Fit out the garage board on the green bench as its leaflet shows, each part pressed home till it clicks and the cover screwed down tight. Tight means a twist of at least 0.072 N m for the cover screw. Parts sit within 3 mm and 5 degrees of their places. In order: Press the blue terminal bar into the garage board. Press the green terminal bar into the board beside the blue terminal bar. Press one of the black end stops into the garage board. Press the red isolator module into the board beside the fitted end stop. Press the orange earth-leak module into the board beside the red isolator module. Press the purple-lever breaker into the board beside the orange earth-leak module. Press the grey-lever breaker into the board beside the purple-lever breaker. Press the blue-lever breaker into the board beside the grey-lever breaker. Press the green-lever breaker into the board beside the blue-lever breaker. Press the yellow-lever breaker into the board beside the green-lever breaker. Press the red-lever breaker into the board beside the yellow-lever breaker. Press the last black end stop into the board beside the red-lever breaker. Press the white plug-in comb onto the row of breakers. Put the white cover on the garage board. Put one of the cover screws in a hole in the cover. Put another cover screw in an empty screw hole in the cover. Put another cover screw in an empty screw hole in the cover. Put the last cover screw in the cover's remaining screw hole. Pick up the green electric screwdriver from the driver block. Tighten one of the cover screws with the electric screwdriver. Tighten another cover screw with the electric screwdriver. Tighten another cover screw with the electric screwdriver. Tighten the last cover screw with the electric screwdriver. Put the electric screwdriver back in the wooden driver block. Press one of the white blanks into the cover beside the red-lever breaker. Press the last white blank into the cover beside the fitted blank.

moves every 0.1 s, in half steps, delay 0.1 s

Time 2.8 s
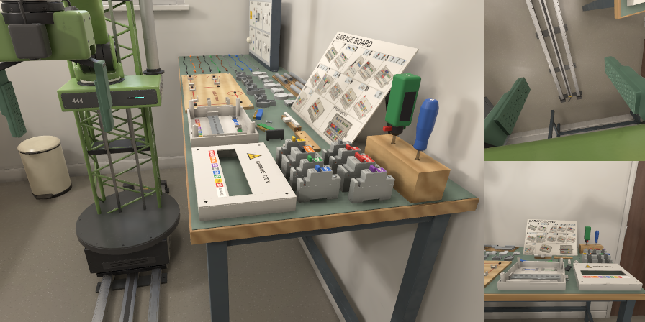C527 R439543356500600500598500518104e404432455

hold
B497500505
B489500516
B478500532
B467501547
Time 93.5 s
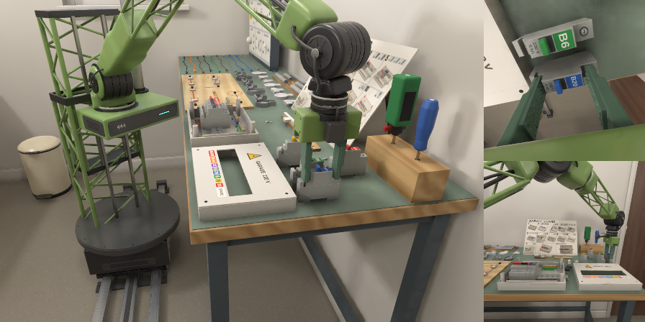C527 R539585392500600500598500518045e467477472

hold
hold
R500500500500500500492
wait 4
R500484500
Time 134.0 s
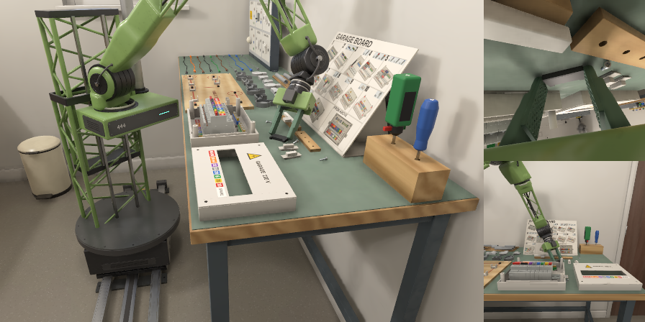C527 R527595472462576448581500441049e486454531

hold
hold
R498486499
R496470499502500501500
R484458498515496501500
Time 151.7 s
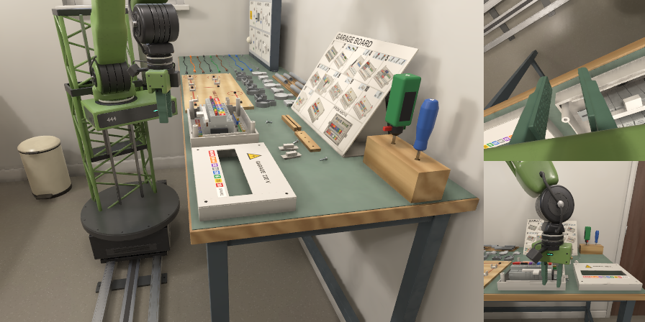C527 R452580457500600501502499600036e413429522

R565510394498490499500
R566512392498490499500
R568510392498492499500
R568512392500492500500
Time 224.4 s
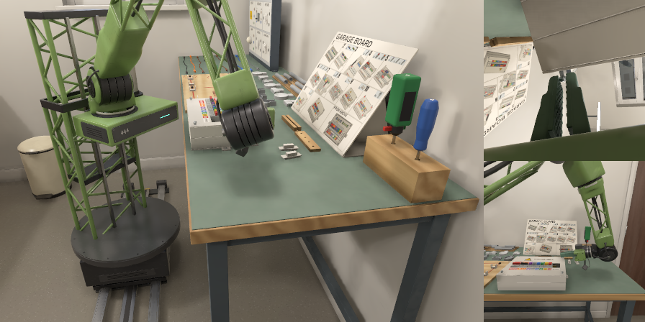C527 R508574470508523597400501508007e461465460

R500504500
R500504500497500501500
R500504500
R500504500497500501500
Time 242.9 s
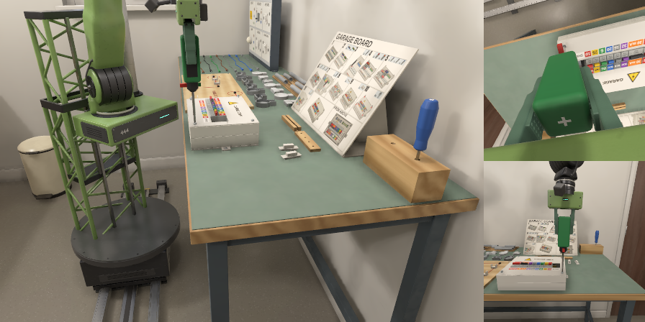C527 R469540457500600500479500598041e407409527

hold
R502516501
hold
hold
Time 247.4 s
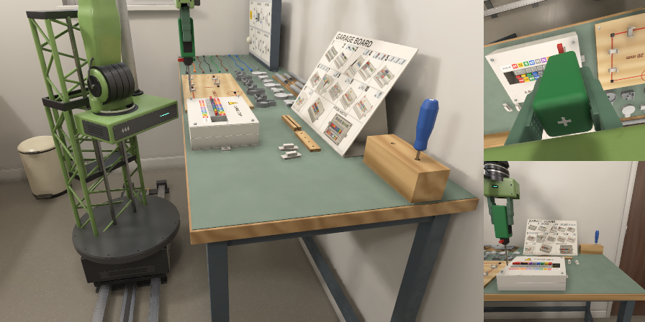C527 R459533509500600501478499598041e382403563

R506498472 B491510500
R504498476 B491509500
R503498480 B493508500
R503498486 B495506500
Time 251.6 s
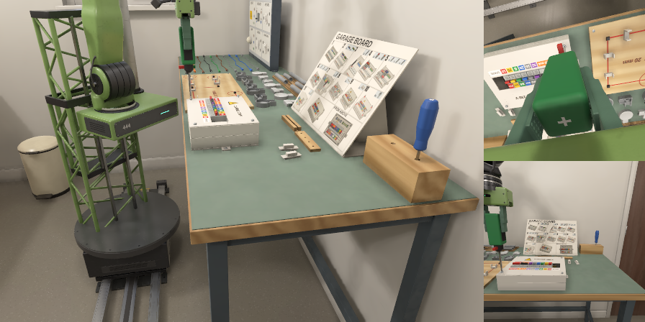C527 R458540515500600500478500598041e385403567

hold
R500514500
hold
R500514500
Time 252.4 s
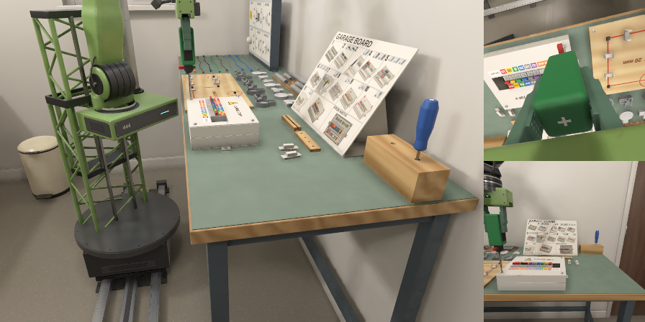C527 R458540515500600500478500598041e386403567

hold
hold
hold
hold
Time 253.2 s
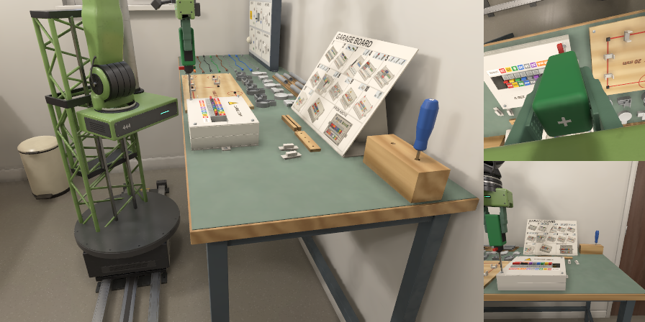C527 R458541516501600500476500597041e386403567

hold
hold
R500514500
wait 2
R500498500
R504482499
R520468503
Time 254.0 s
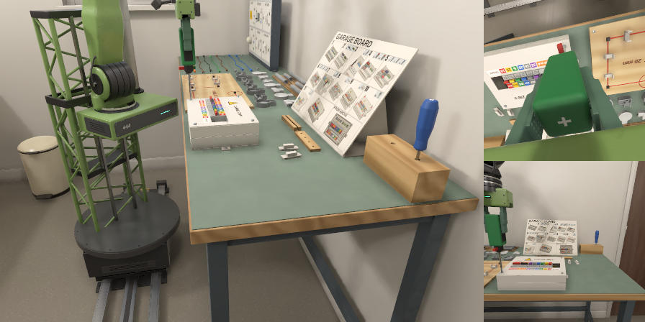C527 R458541515500600500477500597041e386403567

R544454507
R584448515
R607474521
R622492522500498500500
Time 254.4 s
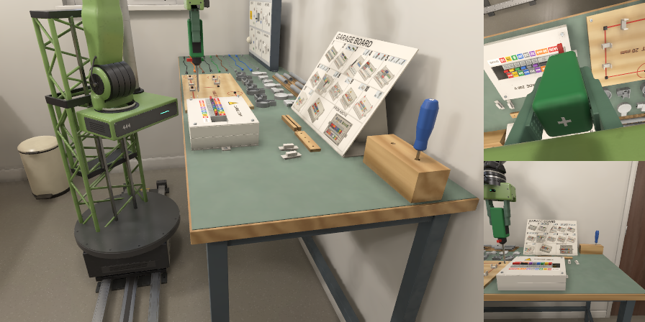C527 R471533518500600500478500598041e392404565

R613496521
R593504518501498498500
R570514512
R536518506
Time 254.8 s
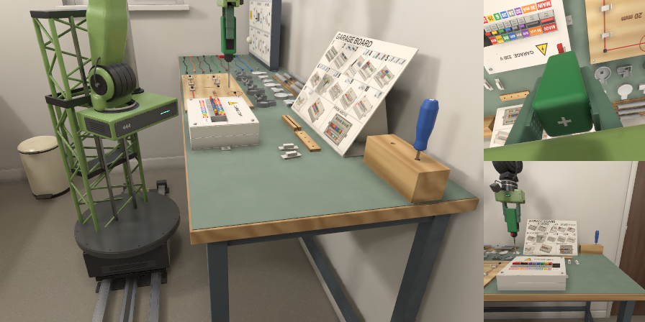C527 R494534522500600500477500597041e407406561

R514520503
R502512501
hold
hold
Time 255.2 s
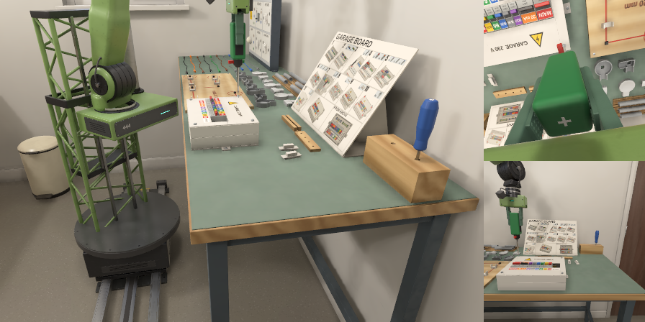C527 R497537522500600500477500597041e410407560

R498504499
R498508499
R499512497
R500512500
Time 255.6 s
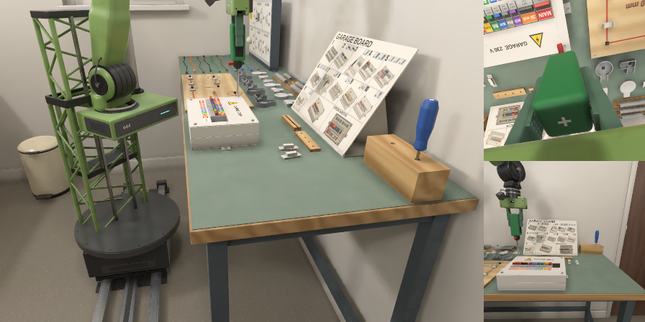C527 R497539522500600500477500597041e411407560

R500512500
R500514500500500500500
R500516500
hold
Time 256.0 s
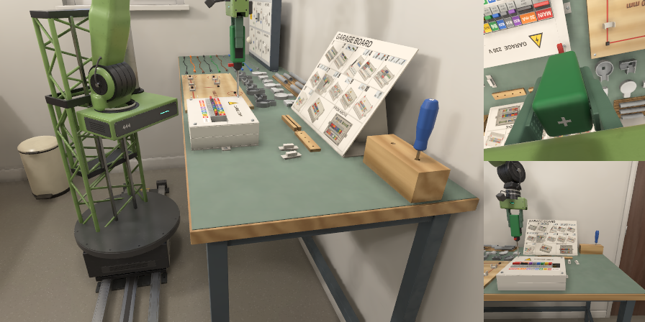C527 R497540522501600500477500597041e411407559

hold
hold
R500516500
hold
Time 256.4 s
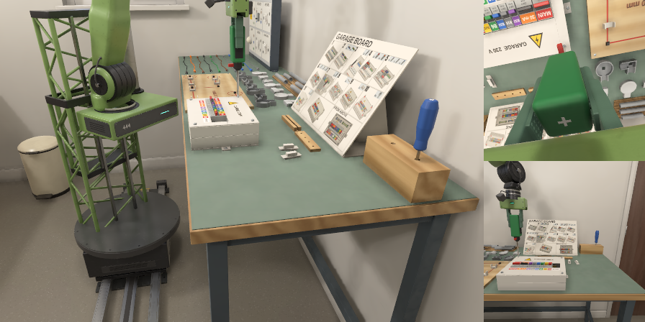C527 R497540522501600500477500597041e411407559

hold
hold
hold
hold
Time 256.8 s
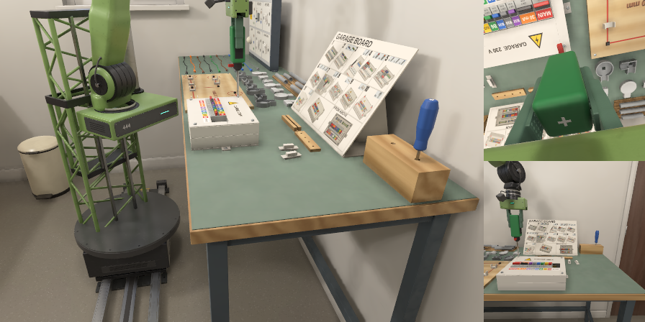C527 R497540522501600500477500597041e411407559

hold
R500514500
hold
R500514500
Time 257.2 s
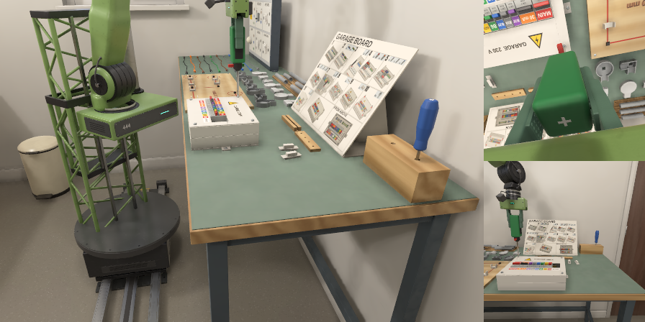C527 R497540522501600500477500597041e412407559

hold
R500514500
hold
hold
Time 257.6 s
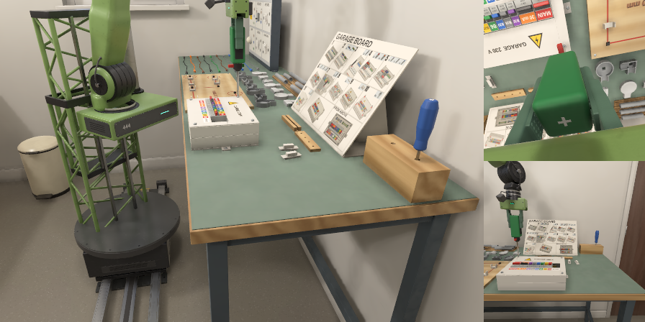C527 R497540522501600500477500597041e412407559

hold
hold
hold
hold
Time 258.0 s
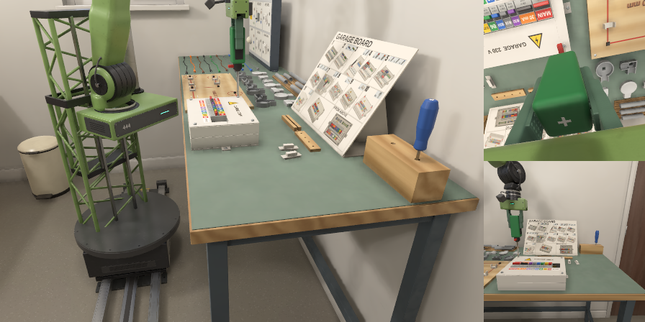C527 R497541522501600500477500597041e412407559

R500512500
hold
hold
hold
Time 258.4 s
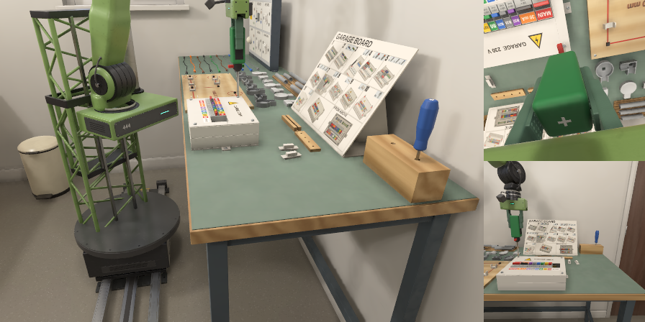C527 R497541522501600500476500597041e412407559

R500514500
hold
hold
hold
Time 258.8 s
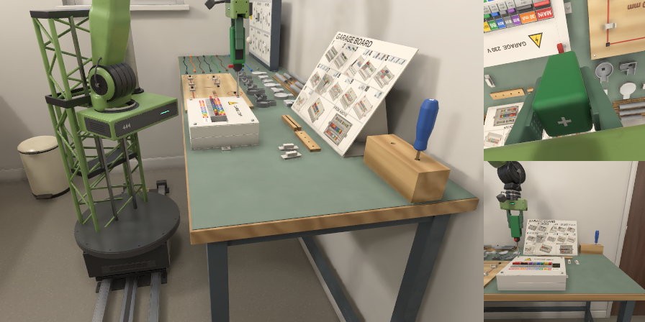C527 R497541522501600500475500597041e412407559

hold
hold
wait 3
R500500500
R503488499
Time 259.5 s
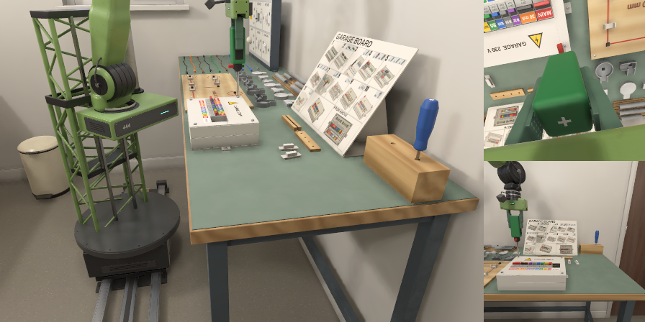C527 R497541522501600500476500597041e412407559

R514476486
R528466470
R553462440
R567480424
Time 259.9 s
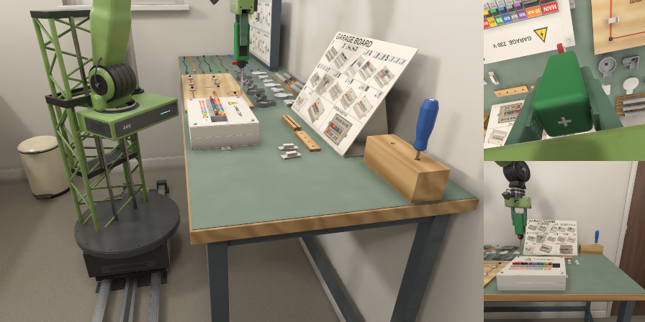C527 R502535516501600500477500597041e415408556

R583494410
R583494410500502500500
R583492409
R586496407
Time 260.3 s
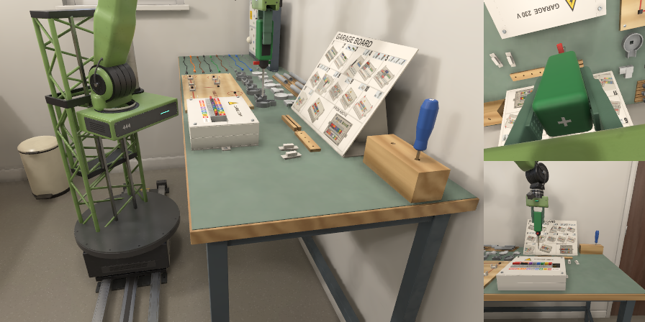C527 R521534496500600501478499597041e432415544

R583496409
R583498409498502499500
R584498407
R584498407
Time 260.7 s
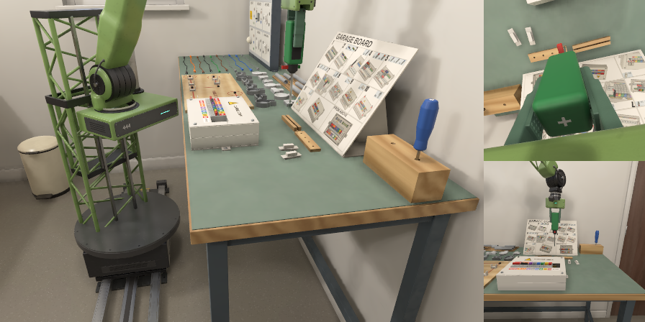C527 R539534476500600501479499598041e448426531

R585498409
R585500409499502497500
R583500409
R583500409
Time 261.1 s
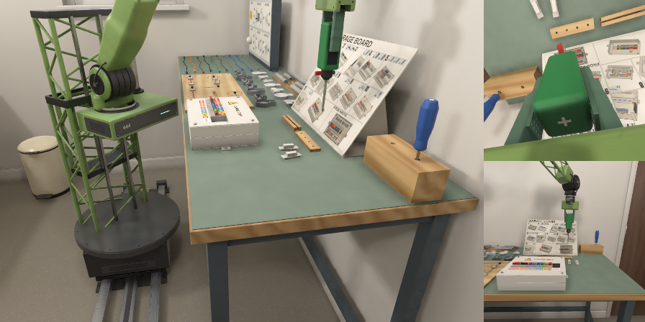C527 R558533455501600501480500598041e464440516

R583502410500502500500
R580504412
R573504420
R568504428
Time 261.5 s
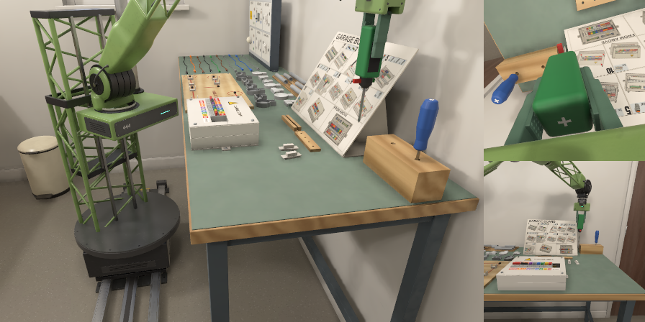C527 R575534436500600501480499598041e480461502

R558508438
R548514447
R532514465
R517518483
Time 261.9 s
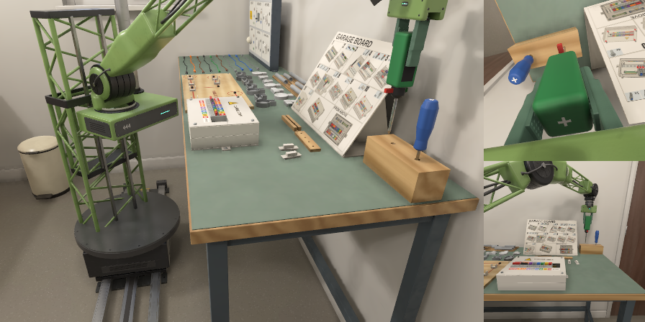C527 R585536426500600501480499598041e490477493

R504512495
hold
hold
hold
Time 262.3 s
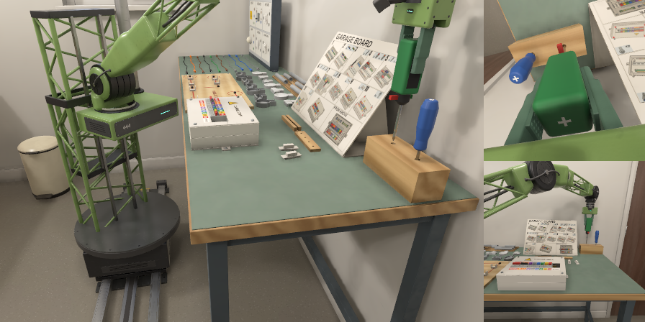C527 R586539424501600501480500598041e492482491

hold
R502506501498502499500
R502514501
R501518503
R500522500
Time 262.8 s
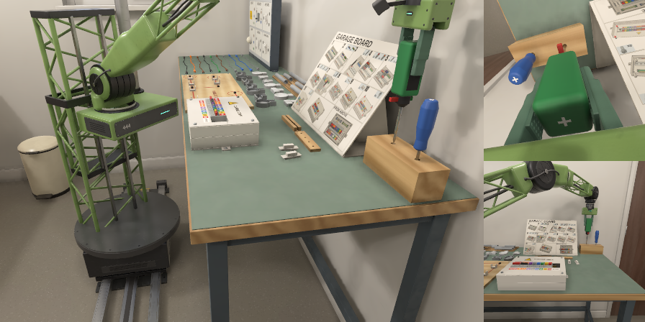C527 R587541424501600500481500598041e492481492

R500532500
R500544500
R500550500
R498550499
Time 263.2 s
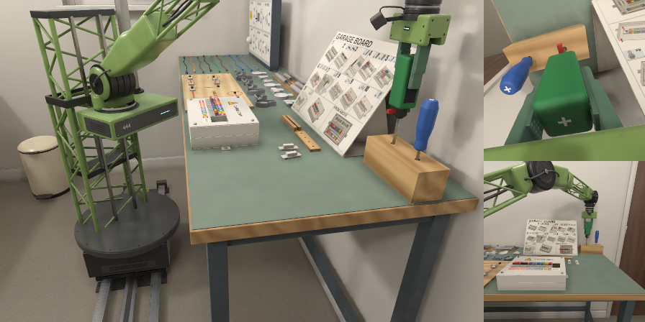C527 R587548424501600500481500598041e492481491

R498536499
R500518500
R500506500
hold
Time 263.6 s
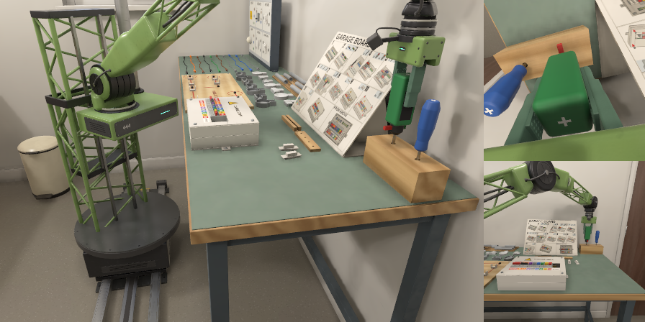C527 R587557424501600500481500598041e492482491

R500500500
hold
R500502500500500500517
hold
hold
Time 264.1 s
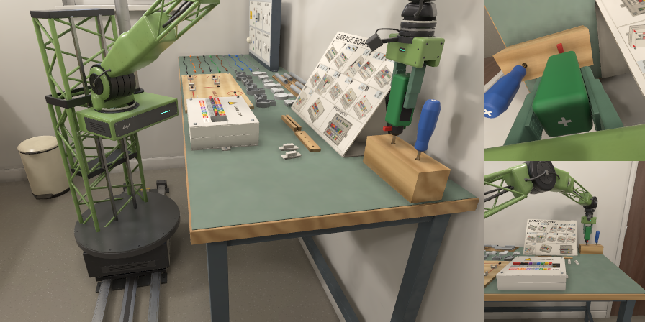C527 R587557424501600500481500598052e492482491

hold
hold
hold
R500486500
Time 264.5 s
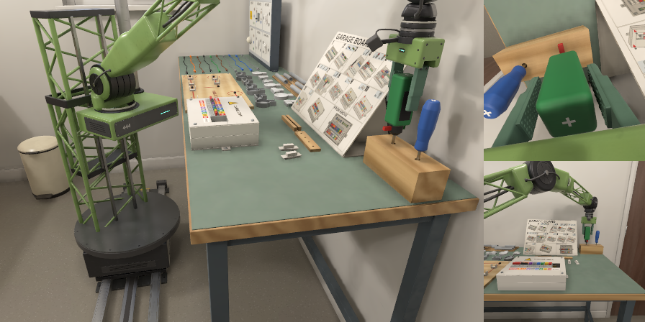C527 R587557424501600500481500598058e492482491

R500468500
R500442500
R499424502
R494420504500498500500
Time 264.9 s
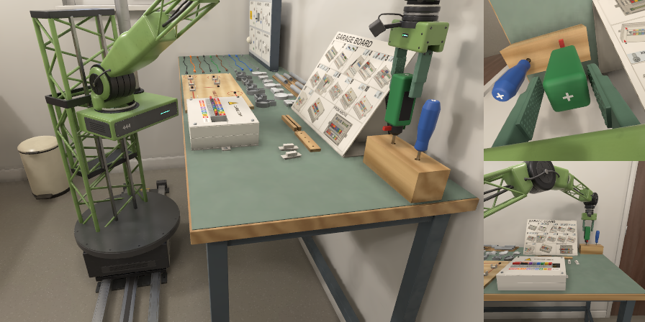C527 R587547424501600500481500598058e492481491

R487428506500494500500
R471456515500488500500
R455484524500480500479
R442512532500468500500
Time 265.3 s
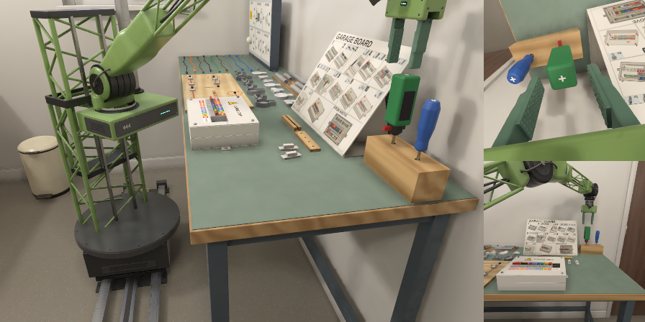C527 R580535428501600500472501596058e486471495

R437536535499456502500
R434548536499450502500
R437554533500450500500
R440558532500450500500
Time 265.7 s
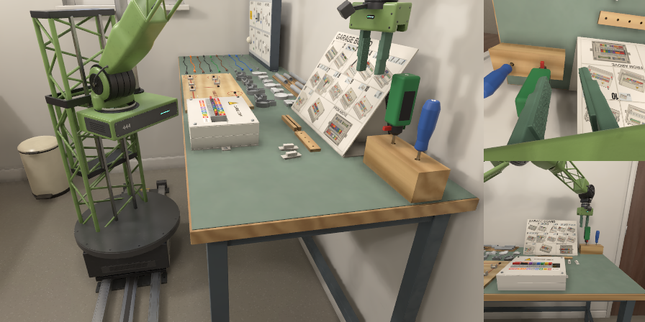C527 R567545435501600499440501580037e475456502

R442560532501450503500
R444560531501450503500
R445562529500450500500
R444562531500448500500
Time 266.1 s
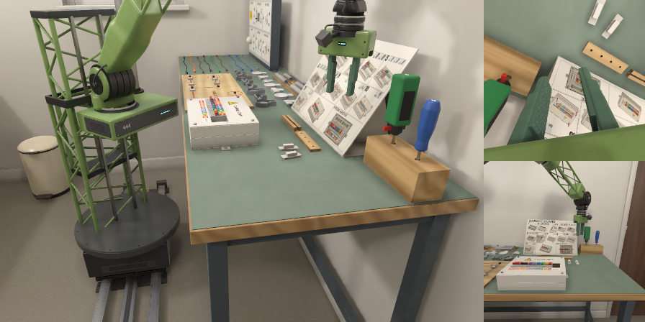C527 R556557441500600500417500556037e470450504

R444560531500448500500
R448564528500450500500
R446564527499452502500
R448566526499454502500
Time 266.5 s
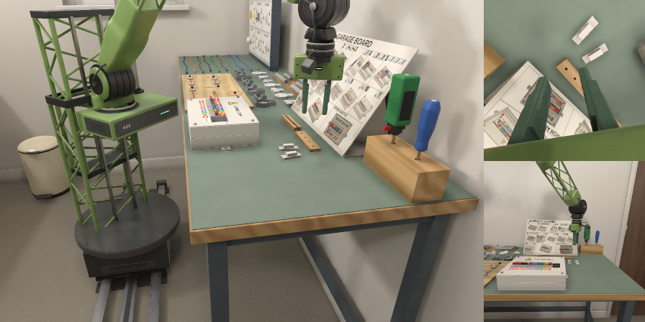C527 R542573449500600499401500515037e465445507

R453566526502458501500
R460562522502470501500
R469554517500482500500
R481540510
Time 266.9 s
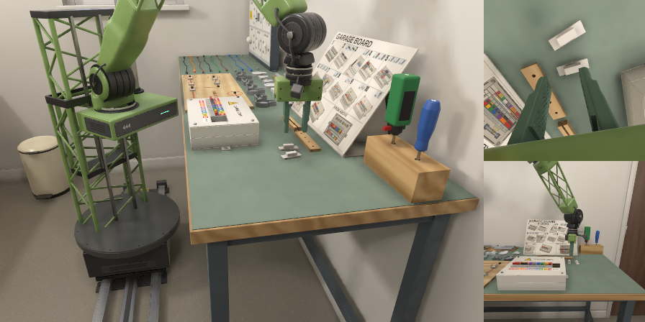C527 R534585453500600500400500492037e465445506

R492524504500498500500
R497512501
hold
R500500500
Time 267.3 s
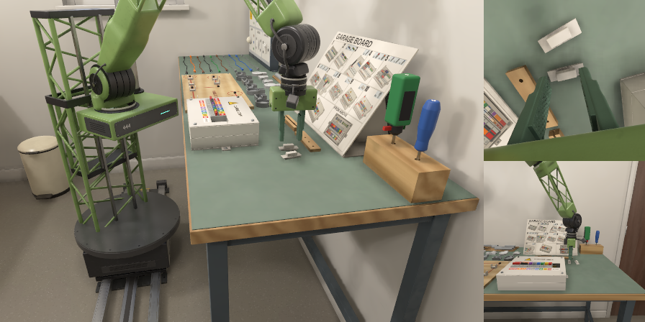C527 R532590454500600500400500490037e465447505

hold
R500502500
R500514500499498502500
R498528499499496502500
R501530498
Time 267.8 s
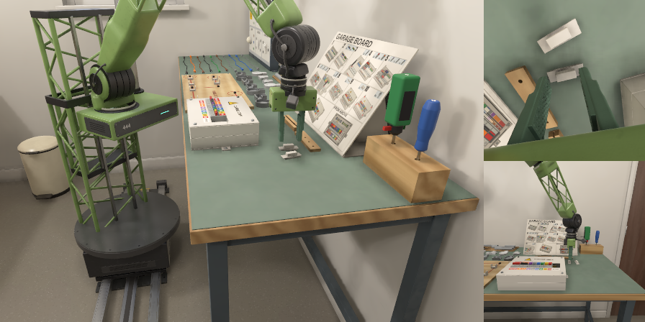C527 R532592454499600500401499489037e467448504

R499524497
R500514500
hold
hold
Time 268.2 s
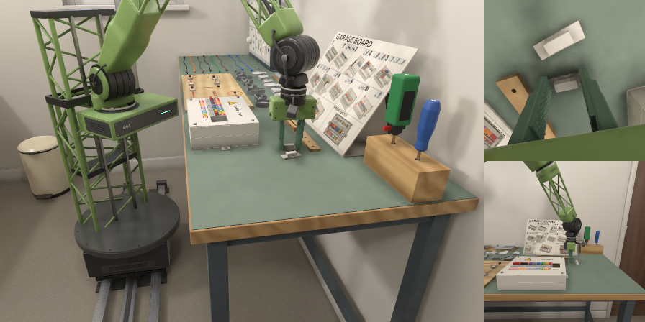C527 R532596454500600500401500488037e468450503

R500502500500500500483
hold
hold
hold
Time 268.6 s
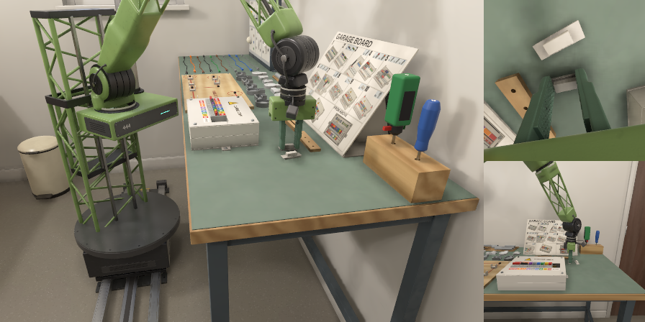C527 R532596454500600500401500488027e468450503

hold
R500500500500500500492
hold
hold
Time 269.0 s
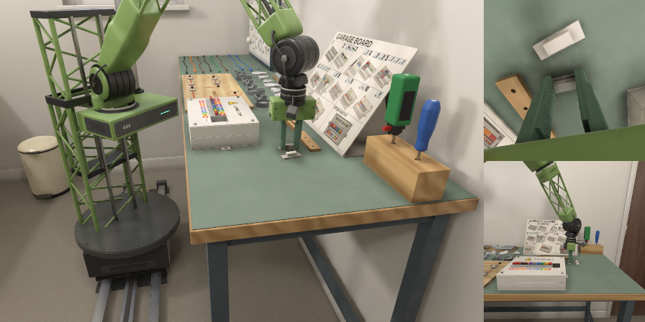C527 R532596454500600500401500488027e468450503

R500484500
R497466501
R485436505500498500500
R469418508
